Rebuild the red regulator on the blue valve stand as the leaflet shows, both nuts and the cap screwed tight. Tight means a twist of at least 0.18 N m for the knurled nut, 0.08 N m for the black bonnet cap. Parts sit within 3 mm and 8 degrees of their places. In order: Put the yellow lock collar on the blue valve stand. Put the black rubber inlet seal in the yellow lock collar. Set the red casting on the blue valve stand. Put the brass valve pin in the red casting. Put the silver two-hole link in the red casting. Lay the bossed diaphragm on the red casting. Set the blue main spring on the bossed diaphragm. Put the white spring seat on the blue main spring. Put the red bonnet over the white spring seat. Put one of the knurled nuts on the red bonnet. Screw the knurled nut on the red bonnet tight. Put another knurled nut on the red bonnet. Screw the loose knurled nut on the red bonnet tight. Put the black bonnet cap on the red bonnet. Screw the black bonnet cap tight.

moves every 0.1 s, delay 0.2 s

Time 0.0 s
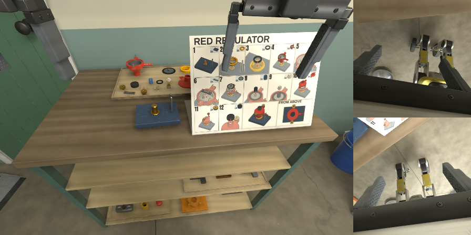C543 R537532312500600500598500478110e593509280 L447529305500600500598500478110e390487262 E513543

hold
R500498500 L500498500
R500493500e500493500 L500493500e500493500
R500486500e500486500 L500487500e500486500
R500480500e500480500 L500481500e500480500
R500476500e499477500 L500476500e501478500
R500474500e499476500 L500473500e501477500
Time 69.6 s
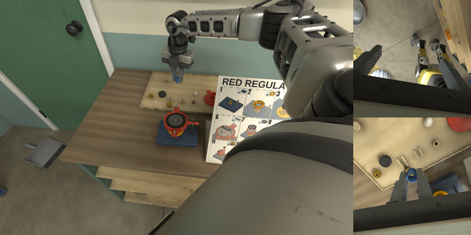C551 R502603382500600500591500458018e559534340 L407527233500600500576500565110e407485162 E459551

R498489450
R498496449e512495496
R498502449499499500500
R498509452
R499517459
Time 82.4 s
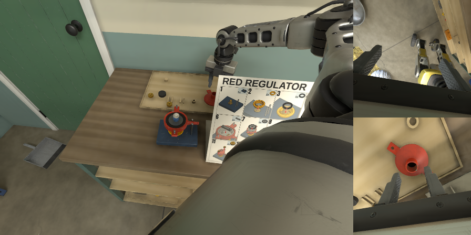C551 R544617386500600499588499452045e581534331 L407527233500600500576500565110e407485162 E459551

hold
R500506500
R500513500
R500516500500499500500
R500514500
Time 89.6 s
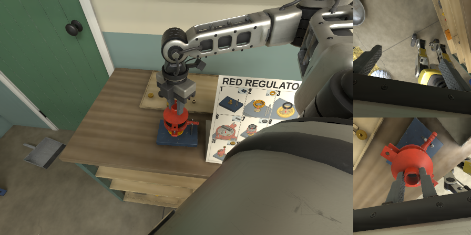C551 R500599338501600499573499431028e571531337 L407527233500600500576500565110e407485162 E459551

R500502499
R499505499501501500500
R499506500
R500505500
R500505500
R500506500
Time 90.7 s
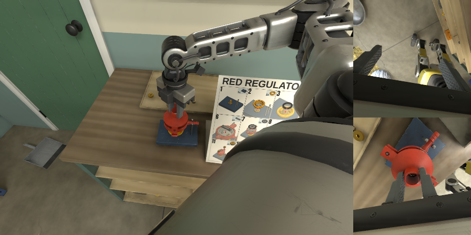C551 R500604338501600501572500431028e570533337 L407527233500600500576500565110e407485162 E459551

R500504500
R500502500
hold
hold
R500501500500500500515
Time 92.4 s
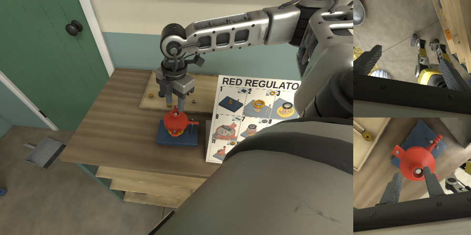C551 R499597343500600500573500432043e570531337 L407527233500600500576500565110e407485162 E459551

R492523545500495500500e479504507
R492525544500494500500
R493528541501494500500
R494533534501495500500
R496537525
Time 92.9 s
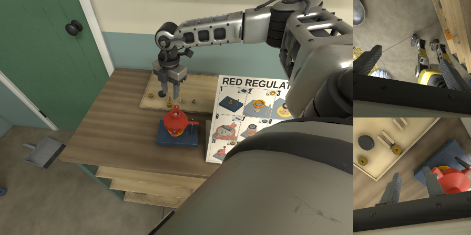C551 R495607366500600499580499440043e561533340 L407526233500600500576500565110e407485162 E459551

R497536515
R499529507
R500520502
hold
hold
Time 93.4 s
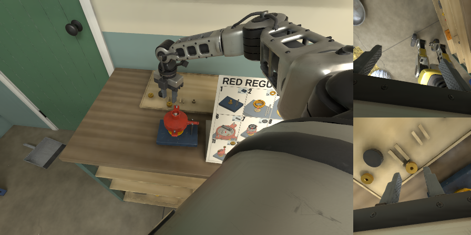C551 R493624376500600500582500442043e550541341 L407526233500600500576500565110e407485162 E459551

R500500500
hold
R500504500
R499511501500500501500
R499515501
R499513500
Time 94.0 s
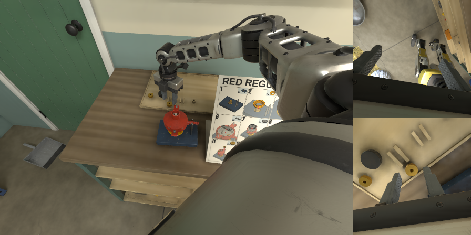C551 R493626376500600500582500442043e550542341 L407526233500600500576500565110e407484162 E459551

R500509500
R500504500
hold
hold
R500500500500500500460
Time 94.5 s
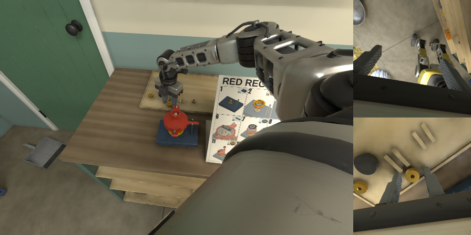C551 R493632376499600500582501442043e548545340 L407526233500600500576500565110e407484162 E459551

R500500500500500500460
R500500500500500500466
hold
R500500500
hold
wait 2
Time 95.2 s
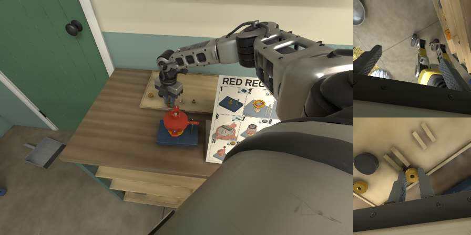C551 R493632376499600500582501442023e548545340 L407526233500600500576500565110e407485162 E459551

R500499500
R500488500
R501473499
R502461495500499500500
R504457489499497500500
R504465487499491500500
R504476488499485499500
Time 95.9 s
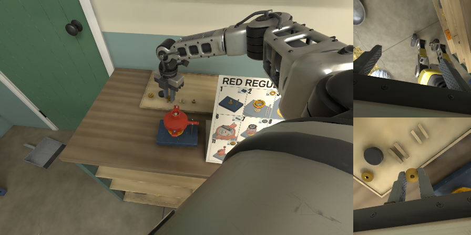C551 R493619374499600501582501443023e552541341 L407526233500600500576500565110e407484162 E459551

R504484488500482499500
R504485487500481500500
R506487486500481500500
R506487485499481500500
R506488483499481500500e512491497
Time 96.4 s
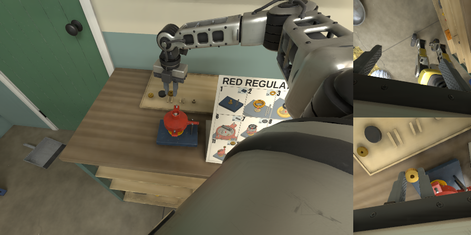C551 R496608367499600500595501470023e560535340 L407526233500600500576500565110e407485162 E459551

R506488482500481500500
R506488482500481500500
R506489483500481500500
R505491485500481500500
R505495487500481500500
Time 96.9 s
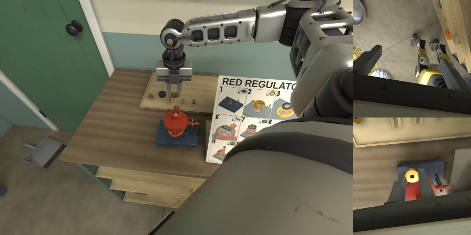C551 R499601358499600500600501505023e566532338 L407527233500600500576500565110e407485162 E459551

R504504489499487500500
R503513492499494500500
R502512495
hold
hold
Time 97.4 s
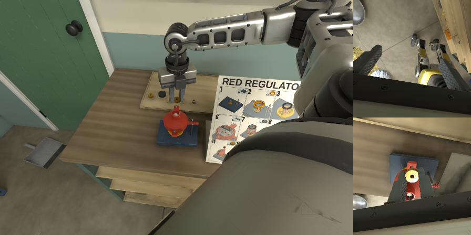C551 R501603352499600499596501528023e570532337 L407527233500600500576500565110e407485162 E459551

R500500500
hold
R499502500
R499504499501500499500
R500506499
R500506500
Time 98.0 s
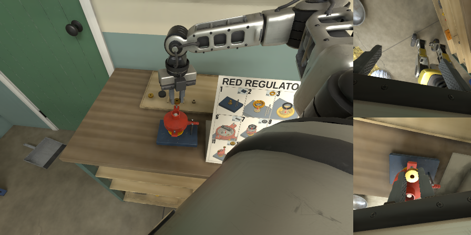C551 R501604352499600499596501527023e570532337 L407527233500600500576500565110e407485162 E459551

R500506500
R499505500
R500505500
R500506500
R500505500
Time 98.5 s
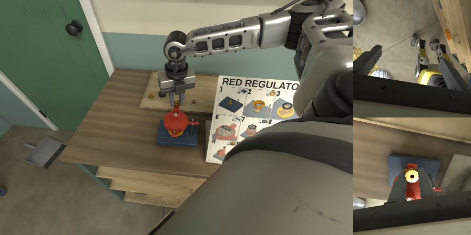C551 R501607352500600500596500528023e569533337 L407527233500600500576500565110e407485162 E459551

hold
hold
R500501499500512500500
R500501499500527501500
R500501499500541501500
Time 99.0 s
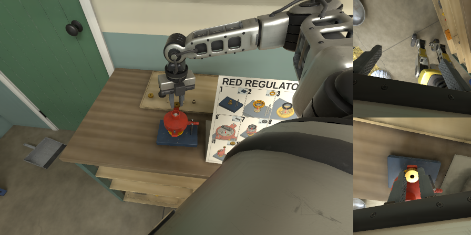C551 R501608352500600500597500526023e569534337 L407527233500600500576500565110e407485162 E459551

R500502499500551500500e501499500
R500502499500556500500
R500502499500558500500
R500501499500558501500
R500501499500557501500
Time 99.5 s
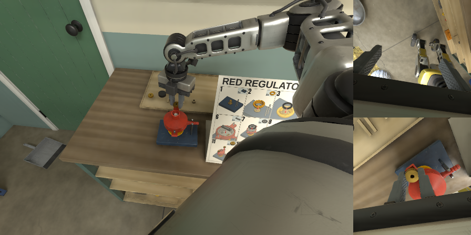C551 R501608352500600500584500445023e569534337 L407527233500600500576500565110e407485162 E459551

R500501499500557501500
R500502500500558500500e501499500
R500502500500558500500
R500501500500557500500
R500501499500557500500
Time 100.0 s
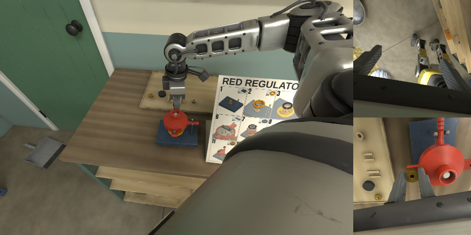C551 R501608352500600500483500401023e569534337 L407527233500600500576500565110e407485162 E459551

R500501499500557500500
R500501500500557500500e500499500
R500501500500557500500
R500501500500557500500
R500501500500557500500
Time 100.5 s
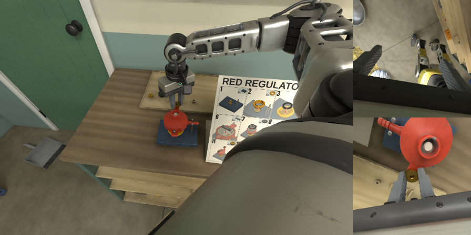C551 R501608352500600500411500455023e569536337 L407527233500600500576500565110e407485162 E459551

R500501500500557500500
R500501500500557500500
R500501500500557500500e501499500
R500501500500555500500
R500501500500547500500
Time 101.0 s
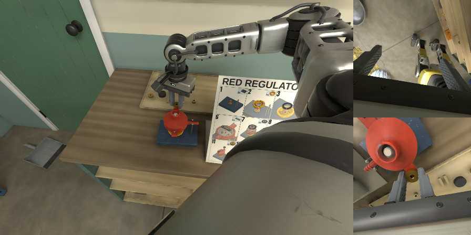C551 R501608352500600500417500555023e569537337 L407527233500600500576500565110e407485162 E459551

R501501500500535500500
R501501499500519500500
R500501499500507500500
hold
hold
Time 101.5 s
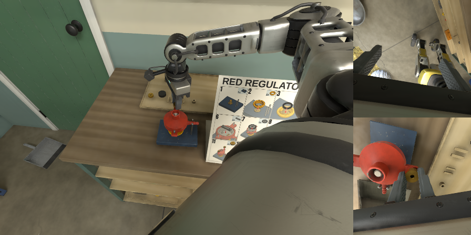C551 R501608352500600501466499594023e570537337 L407527233500600500576500565110e407485162 E459551

R500500500500500500500
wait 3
R500500500500500500515
R500500500500500500511
R500500500500499500500
R500500500500489500500
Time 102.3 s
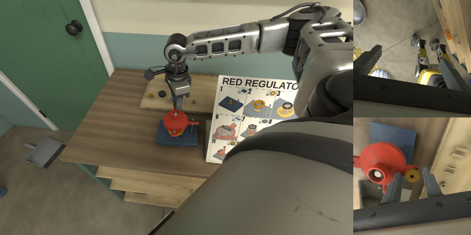C551 R501608352500600500467500594038e570537337 L407527233500600500576500565110e407485162 E459551

R500501500500477500500
R500501500500463500500
R500500500500452500500
R500500500500446500500
R500500500500445500500
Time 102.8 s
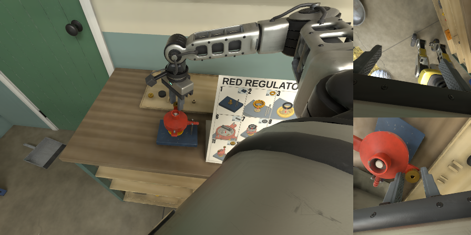C551 R501608352500600500432500573034e570537337 L407527233500600500576500565110e407485162 E459551

R500500500500445500500e499495501
R500500500500445500500
R500500500500445500500
R500500500500446500500
R500500500500445500500
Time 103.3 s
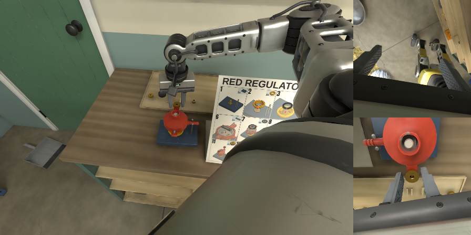C551 R501608352500600500402500481034e569536337 L407527233500600500576500565110e407485162 E459551

R500500500500445500500
R500500500500445500500
R500500500500445500500
R500500500500445500500e501497500
R500500500500445500500
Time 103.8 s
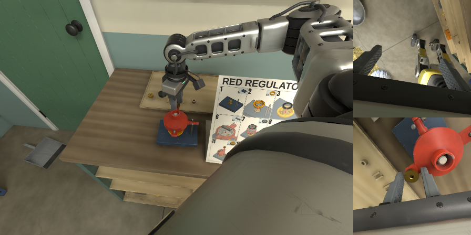C551 R501608352500600500464500407034e569536337 L407527233500600500576500565110e407485162 E459551

R500500500500445500500
R500501500500445500500
R500500500500446500500e499496501
R500500500500446500500
R500499500500445500500
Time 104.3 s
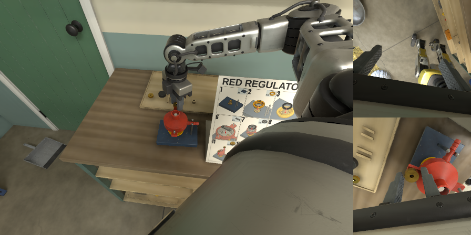C551 R501609352500600500560500420034e569536337 L407527233500600500576500565110e407485162 E459551

R500500500500445500500
R500500500500445500500
R500500500500445500500
R500500500500445500500
R500500500500446500500e498495501
